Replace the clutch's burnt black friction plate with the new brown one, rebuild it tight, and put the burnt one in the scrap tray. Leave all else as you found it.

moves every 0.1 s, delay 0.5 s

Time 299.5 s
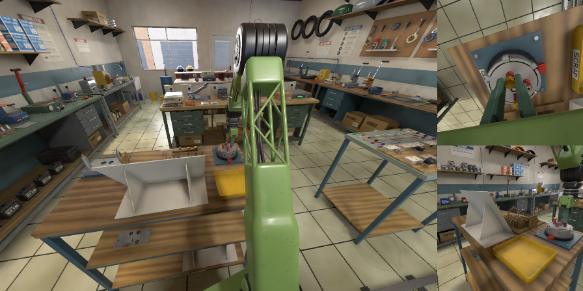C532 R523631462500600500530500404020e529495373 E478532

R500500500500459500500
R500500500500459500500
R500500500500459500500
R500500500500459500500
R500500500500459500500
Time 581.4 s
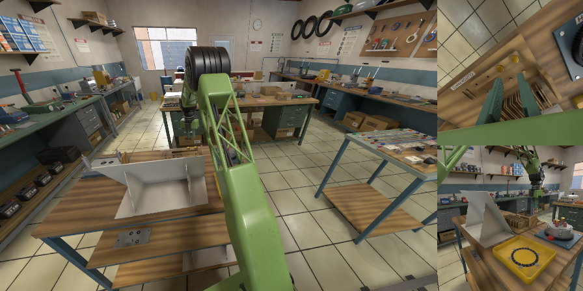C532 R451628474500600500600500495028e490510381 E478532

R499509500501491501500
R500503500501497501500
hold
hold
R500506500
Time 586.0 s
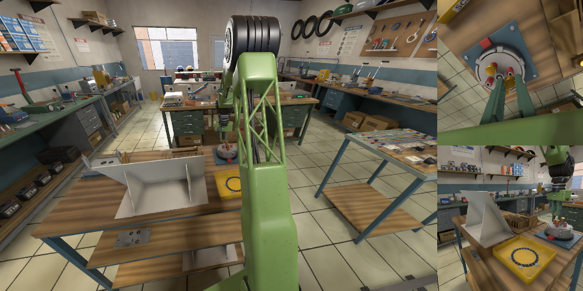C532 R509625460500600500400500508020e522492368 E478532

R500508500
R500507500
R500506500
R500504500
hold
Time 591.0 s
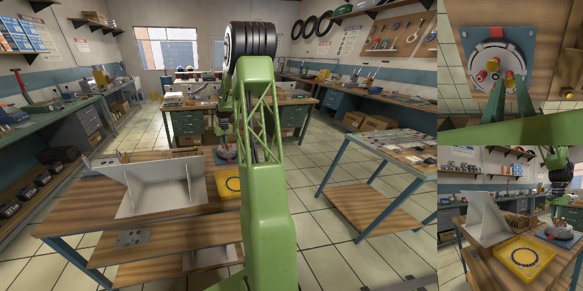C531 R509630460500600500407500463020e522494371 E478532

hold
R500500500500497500500
R500500500500482500500
R500500500500467500500
R500500500500460500500
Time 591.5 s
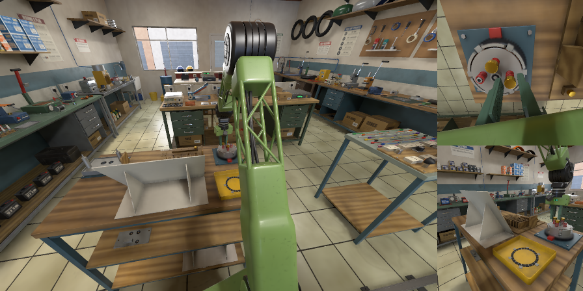C532 R509631460500600500407500464028e522495371 E478532

R500500500500459500500
R500500500500459500500
R500500500500459500500
R500500500500459500500
R500500500500459500500
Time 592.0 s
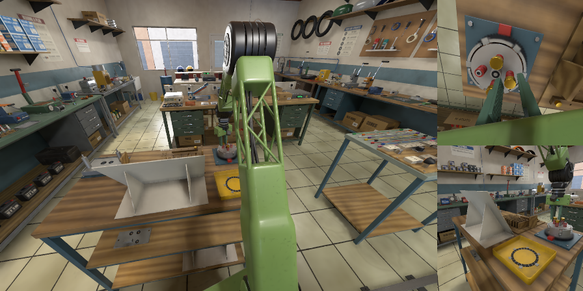C531 R509631460500600500429500430028e522495371 E478532

R500500500500459500500
R500500500500459500500
R500500500500459500500
R500500500500459500500
R500500500500459500500
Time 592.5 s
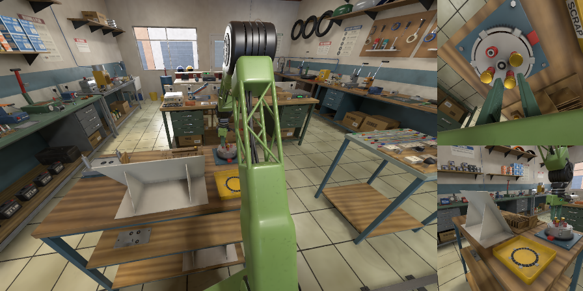C531 R509631460500600500499500400028e522495371 E478532

R500500500500459500500
R500500500500459500500
R500500500500459500500
R500500500500459500500
R500500500500459500500
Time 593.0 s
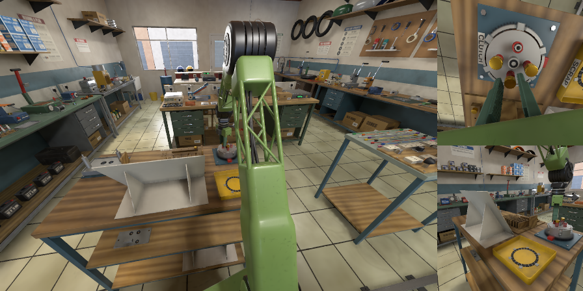C531 R509631460500600500569500428028e522494371 E478532

R500500500500459500500
R500500500500459500500
R500500500500458500500
R500500500500458500500
R500500500500459499500
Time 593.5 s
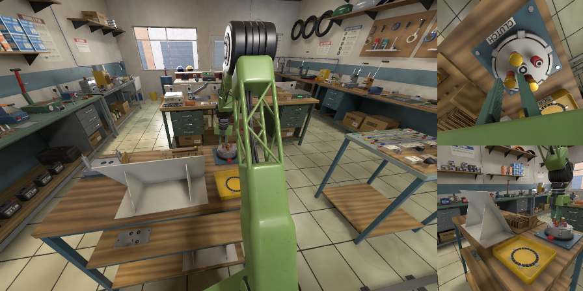C531 R509631460500600501600500497028e522494371 E478532

R500500500500459499500
R500500500500459500500
R500500500500459500500
R500500500500459500500
R500500500500459500500
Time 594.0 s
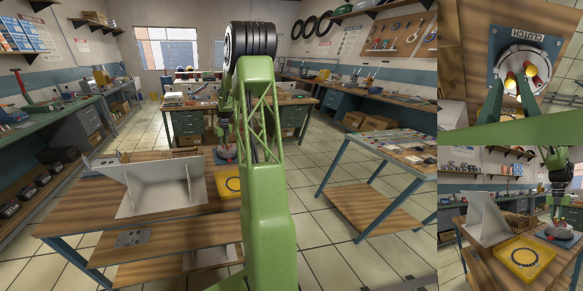C531 R509631460500600500573500568028e522494371 E478532

R500500500500459500500
R500500500500459500500
R500500500500459500500
R500500500500459500500
R500500500500459500500
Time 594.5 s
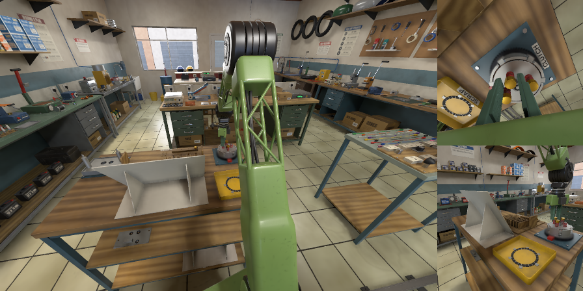C531 R509631460500600500505500600028e522494371 E478532

R500500500500459500500
R500500500500459500500
R500500500500459500500
R500500500500459500500
R500500500500468500500
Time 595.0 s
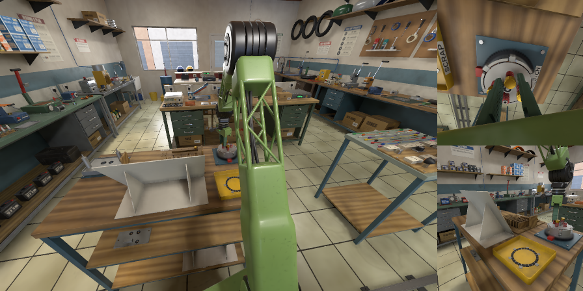C531 R509631460500600500433500575028e522495371 E478532

R500500500500484500500
hold
hold
R500500500500501500472
hold
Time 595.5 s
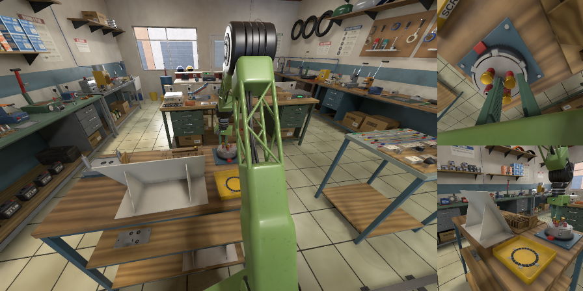C531 R509631460500600500400500509028e522495371 E478532

hold
hold
hold
hold
hold
hold
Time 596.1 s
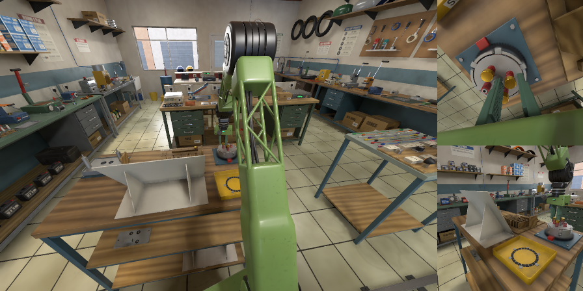C531 R509631460500600500400500508028e522495371 E478532

R500500500500503500500
R500500500500517500500
R500500500500532500500
R500500500500540500500
R500500500500541500500
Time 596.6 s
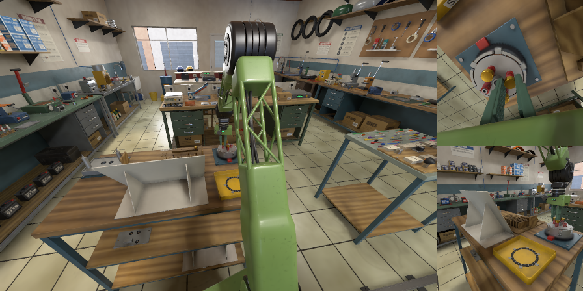C531 R509631460500600500400500509020e522495371 E478532

R500500500500541500500
R500500500500541500500
R500500500500541500500
R500500500500541500500
R500500500500541500500
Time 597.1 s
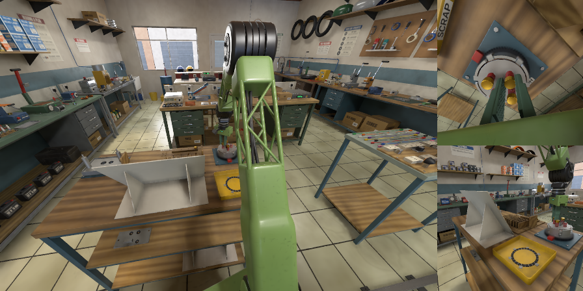C531 R509631460500600500420500560020e522495371 E478532

R500500500500542500500
R500500500499542500500
R500500500499541500500
R500500500500541500500
R500500500500541500500
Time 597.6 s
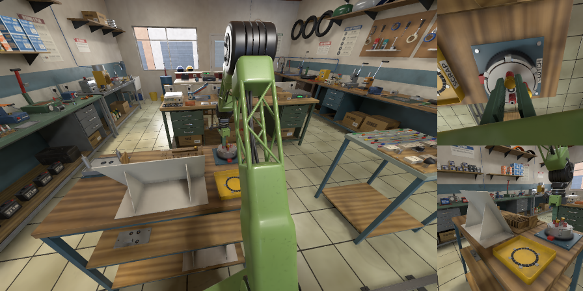C531 R509631460500600500485500599020e522494371 E478532

R500500500500541500500
R500500500500541500500
R500500500500541500500
R500500500500541500500
R500500500500541500500
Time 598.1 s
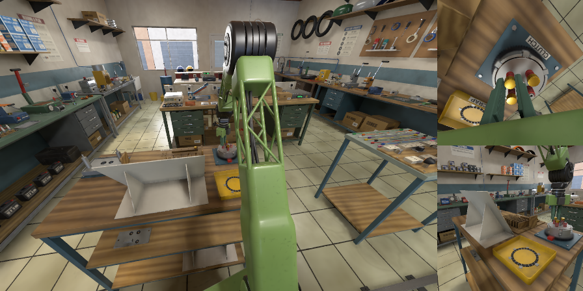C531 R509631460500600500559500581020e522495371 E478532

R500500500500541501500
R500500500500541501500
R500500500500542500500
R500500500500542500500
R500500500500541500500
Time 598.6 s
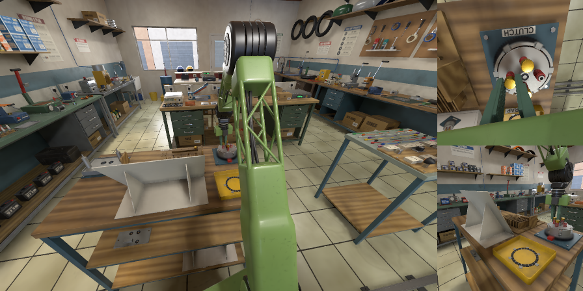C531 R509631460500600500599500517020e522495371 E478532

R499500500500541500500
R499500500500541500500
R500500500500541501500
R500500500500541501500
R500500500500541500500
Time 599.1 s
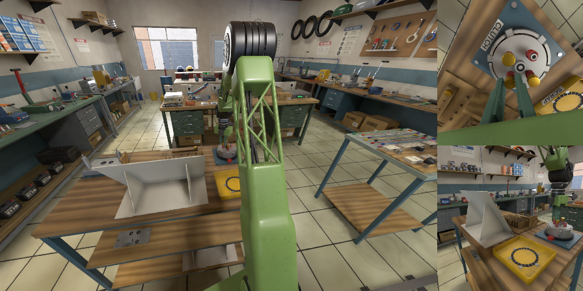C531 R509631460500600500582500442020e522495371 E478532

R499500500500541500500
R499500500500541500500
R499500500500541500500
R500500500501542500500
R500500500501542500500
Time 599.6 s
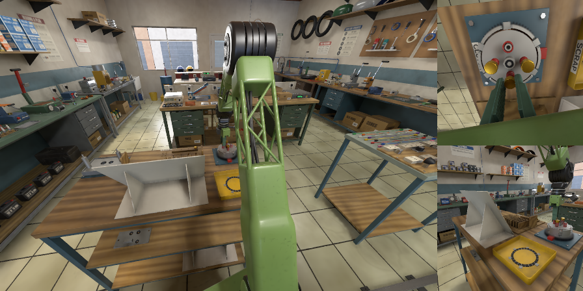C531 R509631460500600500518500402020e522495371 E478532

R500500500500541500500
R499500500500541500500
R499500500500541500500
R500500500500532500500
R500500500500515500500
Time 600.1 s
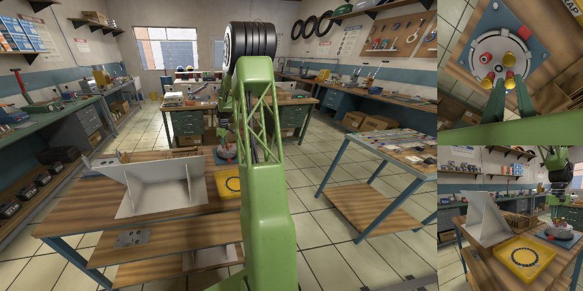C531 R509631460500600500443500418020e522495371 E478532

hold
hold
R500500500500500500510
R500500500500500500508
hold
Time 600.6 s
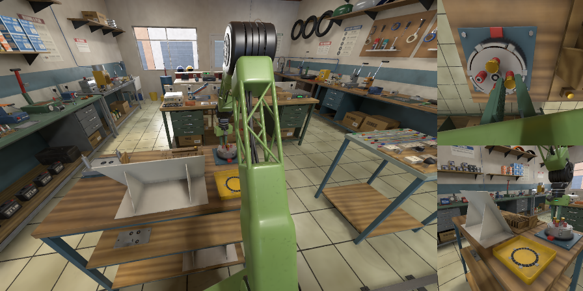C531 R509631460500600500407500463020e522495371 E478532

hold
R500500500500497500500
R500500500500483500500
R500500500500468500500
R500500500500460500500
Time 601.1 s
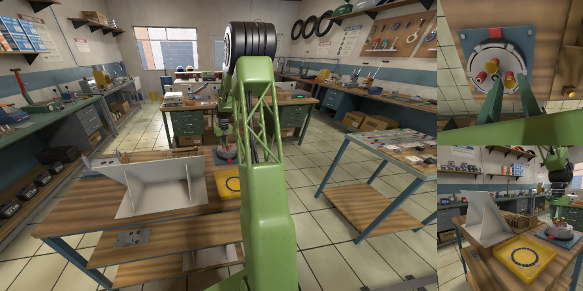C531 R509631460500600500407500464028e522495371 E478532

R500500500500459500500
R500500500500459500500
R500500500500459500500
R500500500500459500500
R500499500500459500500
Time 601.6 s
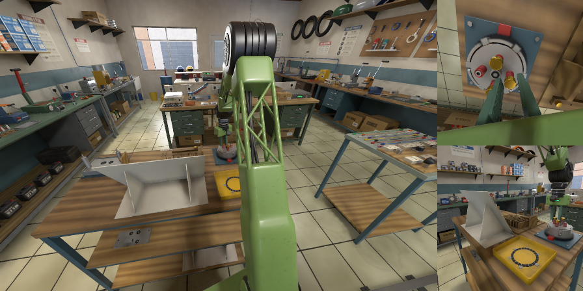C531 R509631460500600500429500430028e522495371 E478532

R500499500500459500500
R500500500500458500500
R500501501500458500500
R500500500500459500500
R500500500500459500500
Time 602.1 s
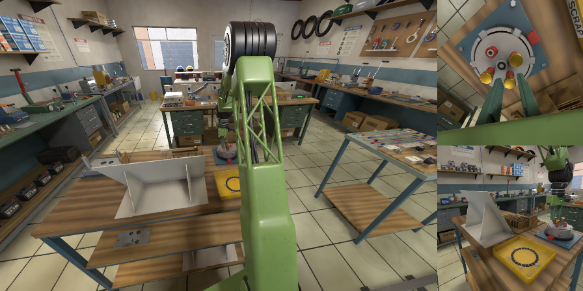C532 R509631460500600500498500400028e522495371 E478532

R500500500500459500500
R500500500500459500500
R500500500500459500500
R500500500500459500500
R500500500500459500500
